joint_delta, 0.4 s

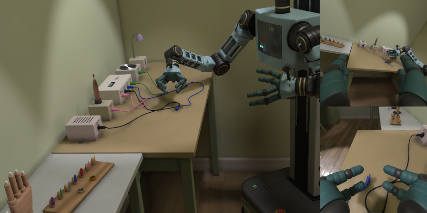R joints 26 24 -15 101 69 -74 51, 554 -92 886, 37 75 -55, 90 -44 0, 35, tips 19 -26 110, 19 26 110, -19 25 110, -19 -25 110. L joints -10 21 57 122 -71 88 -120, 385 366 1017, 71 -70 -7, -65 -69 32, 112, tips 19 66 131, 19 -66 131, -19 -66 131, -19 66 131. Torso joints 612. Base. Camera 1049 1565 1528, -24 -90 -38, -95 30 -11

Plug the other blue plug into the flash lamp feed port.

R514481479457545484426501t500500500i500499500m500500500r500500500 B500500500
